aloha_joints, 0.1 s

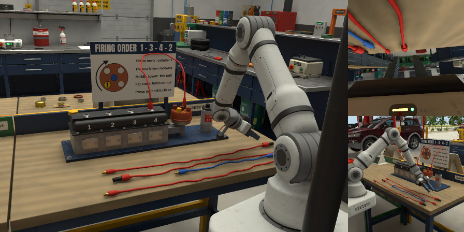R joints 21 45 108 -81 55 -33, 504 -366 63, -15 -81 -57, 98 -19 1, 33. Torso joints 555. Base. Camera -302 648 559, 77 -56 -32, -58 -82 4
[0.373, 0.781, 1.883, -1.416, 0.952, -0.576, 0.30, 0.555, 0.000, 0.000, 0.000]

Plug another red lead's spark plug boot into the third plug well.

[0.443, 0.822, 1.853, -1.476, 0.919, -0.580, 0.30, 0.555, 0.000, 0.000, 0.000]
